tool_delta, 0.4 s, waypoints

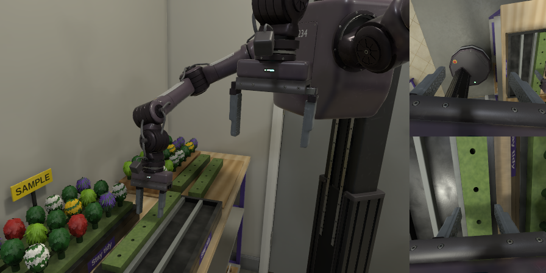R -150 447 754, -6 98 -19, -96 0 28, 56. L 111 129 476, 0 100 0, -88 0 48, 110. Base. Camera 546, 1 28 96, 100 -2 0

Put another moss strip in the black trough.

R432491450500500500500 L499500500500500500500 B500500500
